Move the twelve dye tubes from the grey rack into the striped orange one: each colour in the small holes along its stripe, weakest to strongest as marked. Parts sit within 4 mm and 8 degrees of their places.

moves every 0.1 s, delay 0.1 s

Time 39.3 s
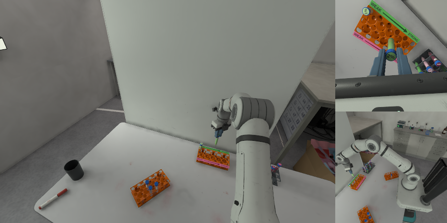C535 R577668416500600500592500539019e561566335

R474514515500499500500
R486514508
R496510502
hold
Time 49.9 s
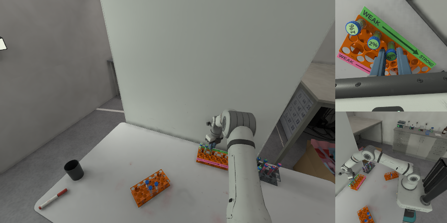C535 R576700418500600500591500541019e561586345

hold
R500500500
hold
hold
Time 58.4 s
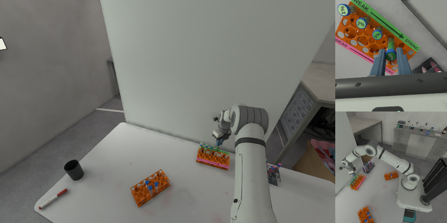C535 R585690415500600500591500541019e565578341

R500525500
R500518500
R500511500
R500506499
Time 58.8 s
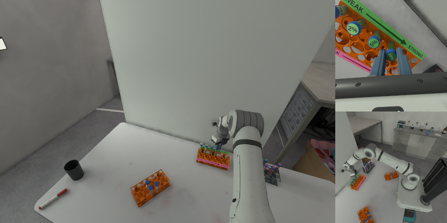C535 R585699415500600500591500541019e566584343

R500502499
hold
hold
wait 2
R500500500500499500517
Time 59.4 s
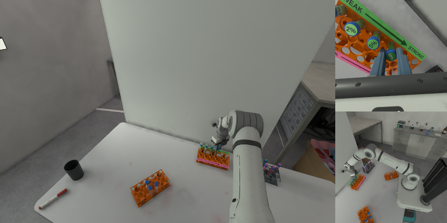C535 R585700415500600500591500541019e566585344

hold
hold
hold
R500499500
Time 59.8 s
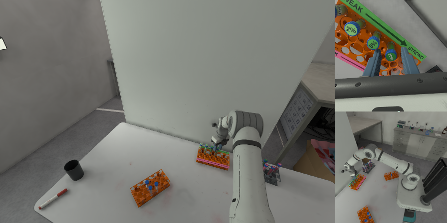C535 R585700415500600500591500542036e566585344

R500494500
R500486500
R505474498
R512464495500501500500
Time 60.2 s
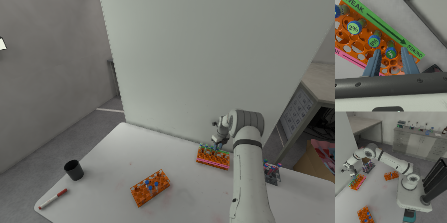C535 R585697415500600500591500542036e566584343

R527465490
R542475485500501500500
R553488481500502500500
R556496480
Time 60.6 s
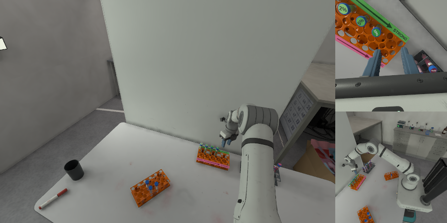C535 R597685411500600500591500540036e570576338

R556499480500502500500
R556500480500502500500
R557500480500502500500
R557500480500502500500
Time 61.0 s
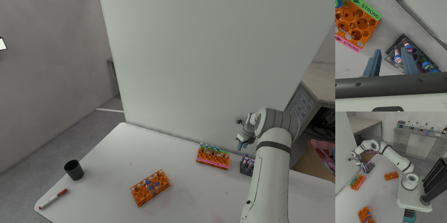C535 R620685403500600500593500538036e582576333

R556500480
R556501480500502499500
R552506481
R546511484500502500500
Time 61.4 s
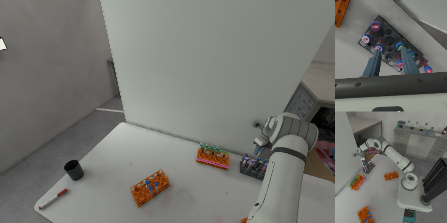C535 R642685395500600500594500535036e594581329

R532516489
R518517494
R507512498500500499500
hold
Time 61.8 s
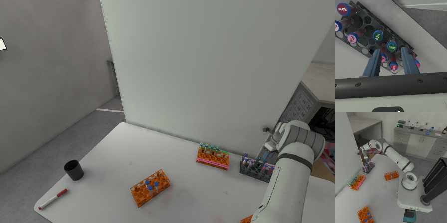C535 R654691391499600500594501534036e602589327

R500500500
hold
hold
R500505500
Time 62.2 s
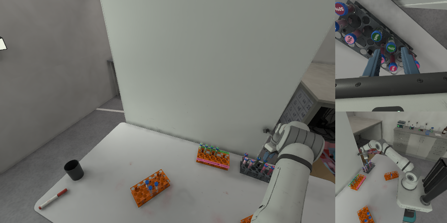C535 R654692391500600500594500534036e602590327

R500512500
R499517500
R499518500
R500514500
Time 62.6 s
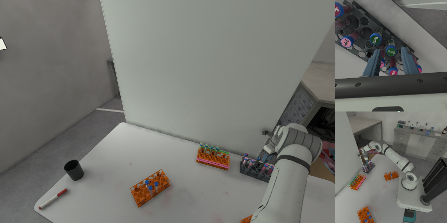C535 R654697391500600500594500534036e603592328

R500510500
R500505500
hold
hold
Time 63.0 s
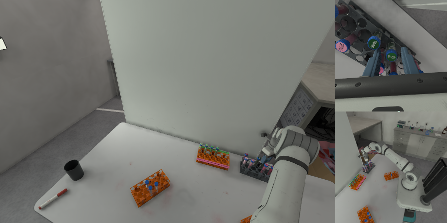C535 R654700391500600500594500534036e603595328

R500500500500500500479
hold
hold
R500499499
hold
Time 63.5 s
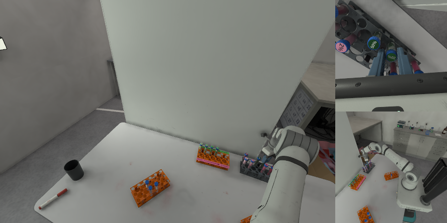C535 R654700391500600500594500534020e603595329

hold
R500499500
R500494500500500500495
R500486500
R500474500
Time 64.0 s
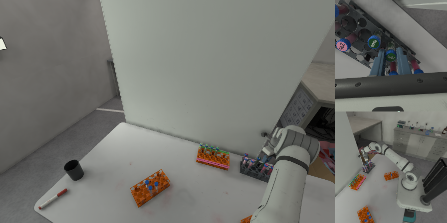C535 R654699391500600500594500534019e603595328

R499464500
R499453501
R495447501
R484450506
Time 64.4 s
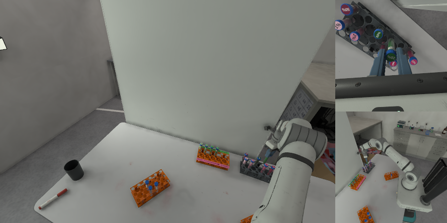C535 R654684391500600500594500534019e601587326

R470459511499499500500
R457473515499498500500
R450485517
R447494518500498501500
